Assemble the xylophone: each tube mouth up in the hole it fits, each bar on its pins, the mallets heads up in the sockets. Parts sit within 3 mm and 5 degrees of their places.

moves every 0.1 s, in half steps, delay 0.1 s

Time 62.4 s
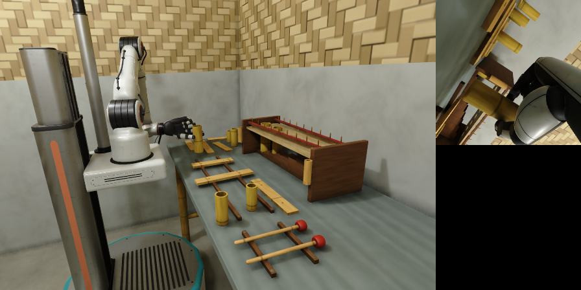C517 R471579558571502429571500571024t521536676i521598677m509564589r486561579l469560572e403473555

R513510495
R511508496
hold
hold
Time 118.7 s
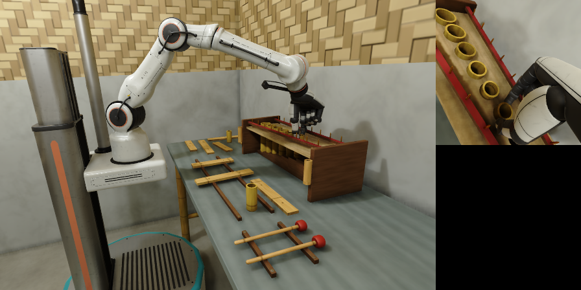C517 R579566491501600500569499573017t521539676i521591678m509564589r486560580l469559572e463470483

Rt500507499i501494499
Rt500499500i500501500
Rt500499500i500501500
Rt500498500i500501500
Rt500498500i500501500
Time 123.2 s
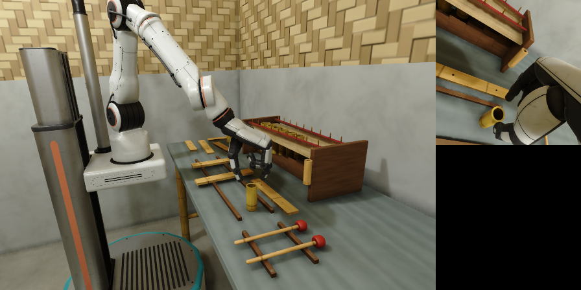C517 R518579425501600500600499502031t521531677i522603678m509562605r486557594l470556585e425452477

R500500500t500503500i499497500
R500508500t500504499i500496499
R501518503t501512498i501489498m500500497r500500497l500500497
R501524503t500503500i500497500m499500500r499500500l500500499
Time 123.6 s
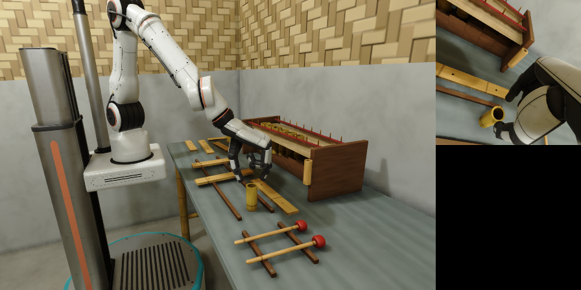C517 R518580425501600499600499502025t521534676i522600678m509562605r486557594l470556585e426453476

R499526502t501509499i501491499m500500498r500500498l500500498
R498524499t499495501i499504501m500500502r500500502l500500502
R500518500
R499510502t499493501
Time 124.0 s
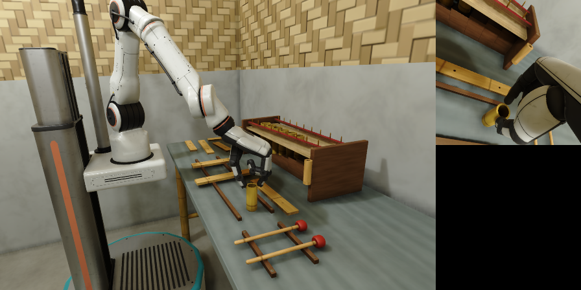C517 R518585425501600499600499502019t522538676i522596678m509562604r486557593l470556584e429454473

hold
Rt500499500
Rt500504500i500497500
Rt500509500i500492500
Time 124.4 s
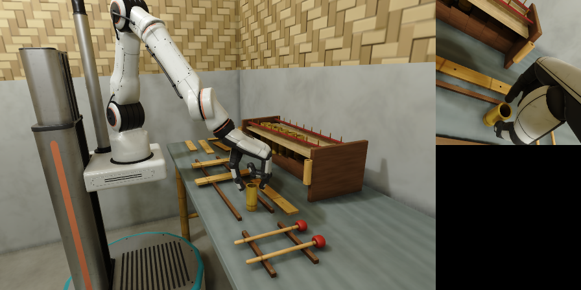C517 R519586425501600499600499502024t521535676i522598678m509562606r486557594l470556585e429454473

Rt500502500i500498500
Rt501509498i501490498m500500497r500500497l501500498
Rt500503499i500496499m499500500r500500499l501500500
Rt501512497i501487497m500500497r500500497l500500497
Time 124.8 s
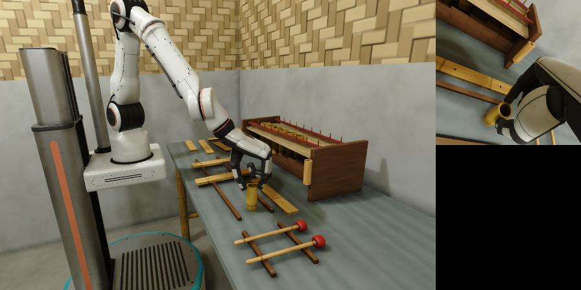C517 R519586425501600499600499502016t521540676i522592678m509562604r486557592l470556584e429454473

Rt502520495i503480494m500500495r500500496l500500496
Rt502524494i503477493l501501496
Rt502524493m500500496r500500496l501501496
Ri503477493m500500496r500501496l501501497
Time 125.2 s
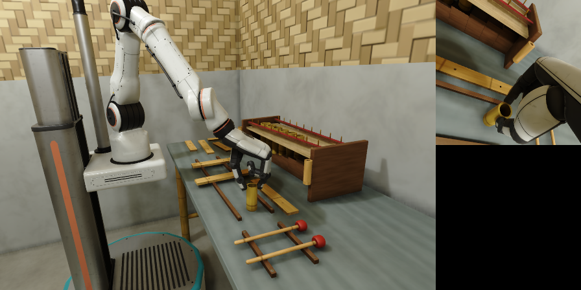C517 R519586425501600499600499502014t521542676i522591678m509562599r486557588l470556579e429454473

Rm500500496r500501496l500501497
Rm500500496r500501496l500501497
Rm500500496r499501496l500501497
Rm500500496r499501496l500501497
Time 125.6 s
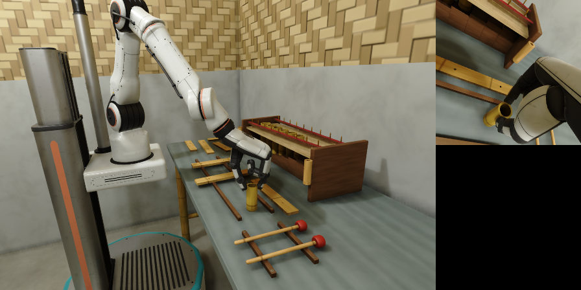C517 R519586425501600499600499502014t521542676i522591678m509562594r486558583l470558575e429454473

Rm500501496
Rr500502498l500501498
R501498503
hold
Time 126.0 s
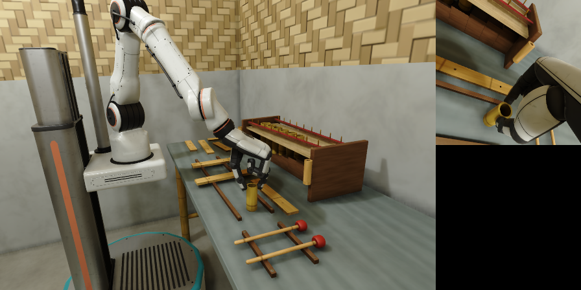C517 R519586425501600499600499502014t521542676i522591678m509563590r486560580l469559572e429454473

hold
hold
R497484501
R499466502
R506444507
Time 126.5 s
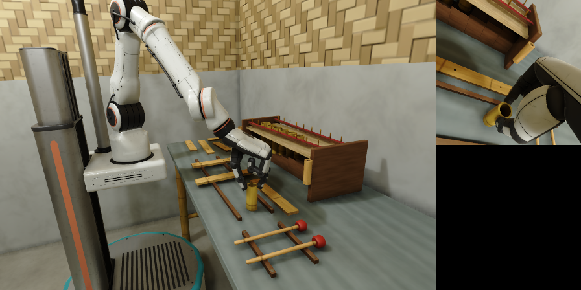C517 R519584425501600499600499502014t521542676i522591678m509563590r486560580l469559572e427453475

R514430513
R532422527499506502500
R551418542500512500500
R563426554500514500500
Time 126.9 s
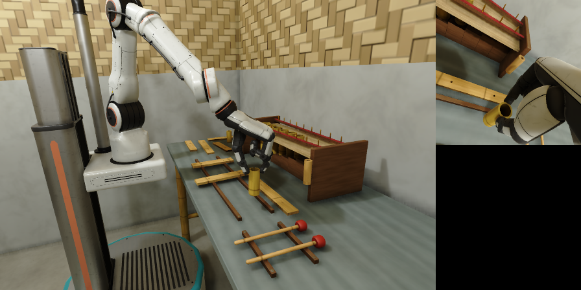C517 R524569430501600499600499499014t521542676i522591678m509563590r486560580l469559572e422451482

R566434558500514500500
R570436559500514500500
R570436559501514498500
R568436559501514498500
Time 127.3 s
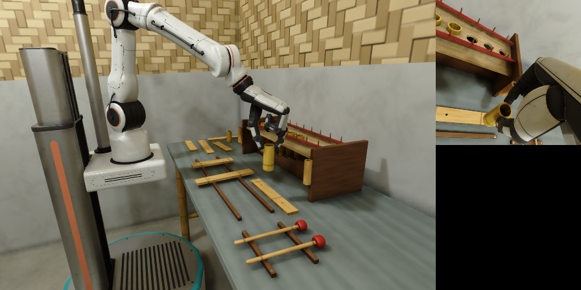C517 R539555442500600498599500489014t521542676i522591678m509563590r486560580l469559572e422450487

R568436559501514498500
R568438559501514498500
R569440561501514498500
R573440563501518498500
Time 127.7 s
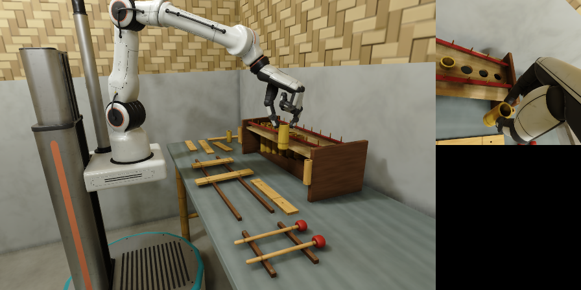C517 R554541454500600499598500478014t521542676i522591678m509563590r486560580l469559572e426451489

R574448561501520498500
R576456564501522498500
R575470564499520497500
R566494558499512497500
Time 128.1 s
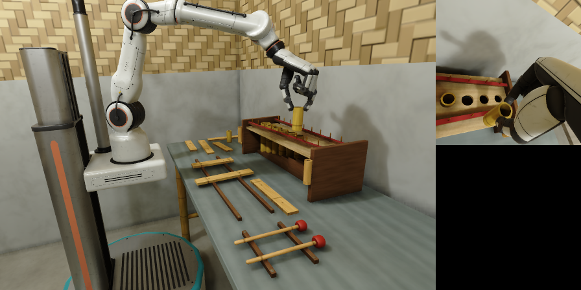C517 R571531468500600499593500464014t521542676i522591678m509563590r486560580l469559572e438454491

R555520548
R536544531501500498500
R521556518
R508552508
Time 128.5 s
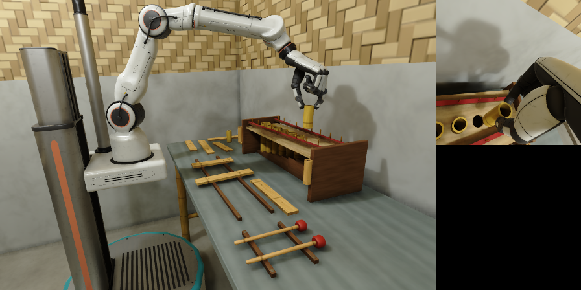C517 R582537477500600498592500460014t521542676i522591678m509563590r486560580l469559572e447459492

R501538503
R498516499
hold
hold
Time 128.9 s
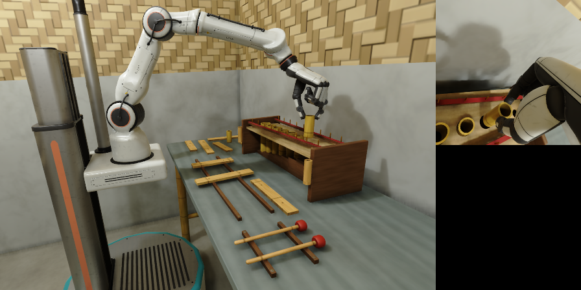C517 R582544478500600499592499460014t521542676i522591678m509563590r486560580l469559572e448459492

hold
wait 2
R496498498
hold
hold
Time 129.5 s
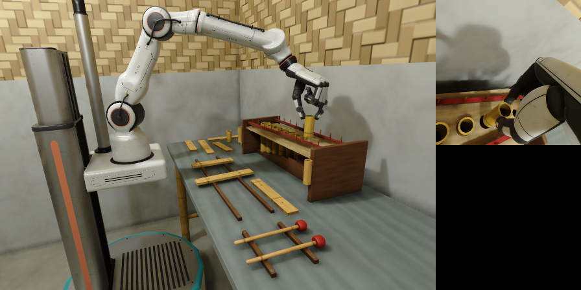C517 R582544477501600499592499460014t521542676i522591678m509563590r486560580l469559572e448459492

hold
R496508498501500498500
R495520498502500496500
R496524498
R498520499
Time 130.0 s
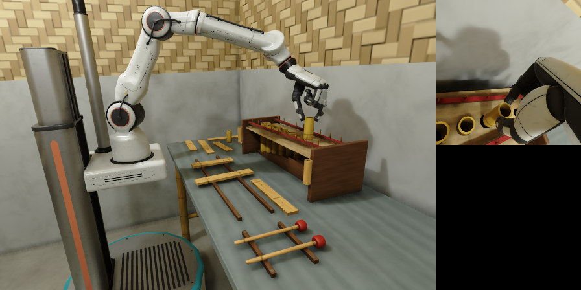C517 R582547477502600500592498460014t521542676i522591678m509563590r486560580l469559572e448459492

R498518499
R496520498
R498528499t501522493i504476492m500501499r499501499
R498540499
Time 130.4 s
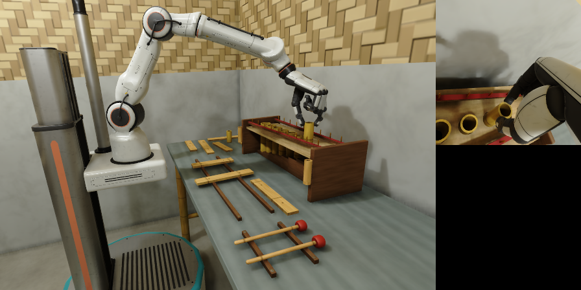C517 R582551477502600499592498460014t521542676i522591678m509563590r486560580l469559572e449459492

R498552499
R497554501
R497542501
R497528501
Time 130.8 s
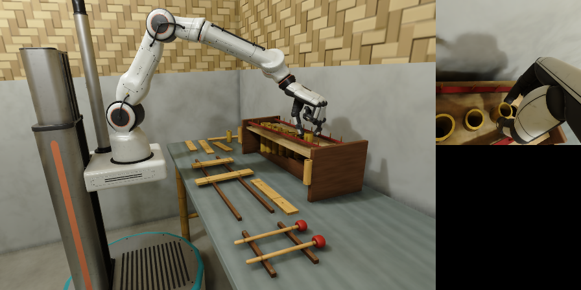C517 R582562477502600500592498460015t520542676i522591678m509564589r485561579l469559572e452461492

R498512499
R498502499
hold
hold
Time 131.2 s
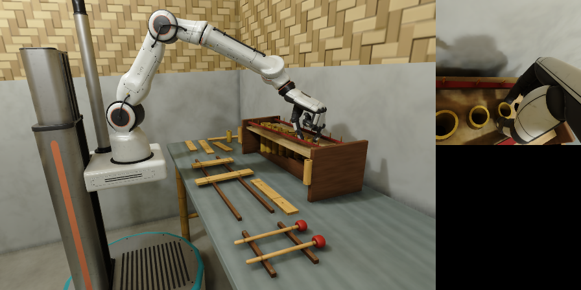C517 R582565477502600500592498460015t520542676i522591678m509564589r485561579l469559572e453462492

Rt502517496i502482495
Rt501506499i501494499
Rt500499500i500501500
Rt500499500
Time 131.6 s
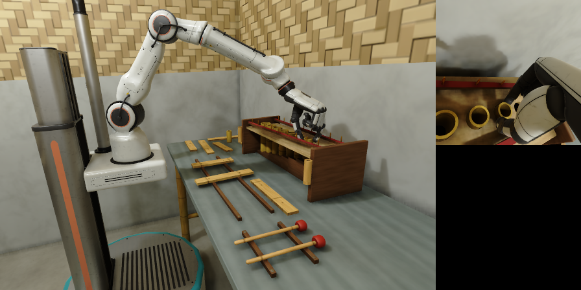C517 R582565477502600500592498460017t520540676i522593678m509564589r485561579l469559572e453462492

Rt500499500i500501500
Rt500498500i500502500
Rt500497500i500503500
Ri500503500
Rt501498500m500498507r500499502l500499502
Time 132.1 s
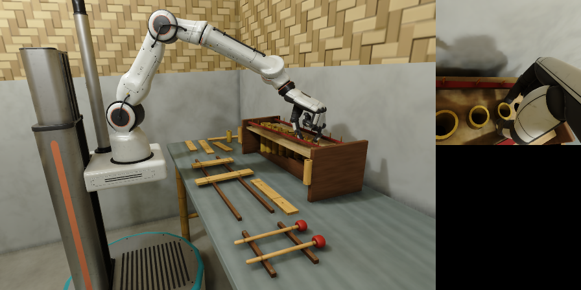C517 R582565477502600500592498460021t520537676i522596678m509564589r485561579l469559572e453462492

Rt501498500m500499508r501497509l500497508
Ri500501500m500500508r501498507l500498505
Rm500501506l501498508
Rm499501505r500500503l502499506
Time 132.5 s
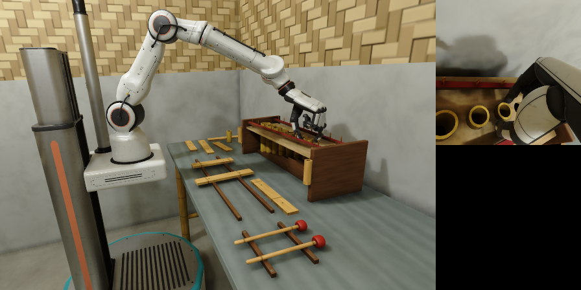C517 R582565477502600500592498460024t521535676i522598678m509563597r486558587l468557578e453462492

Rm499500503l502498504
Ri499500500m500500503r499500503l501500502
R498494499r499500503
R498482499m500500503r500500503
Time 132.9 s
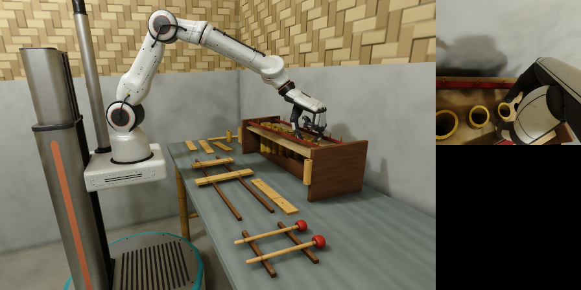C517 R582565477502600500592498460024t521535676i522598678m509563602r486558590l470555584e453462492

R498466499m500499502r500500503
R497448501m500499502r500499502
R497436503
R493436512
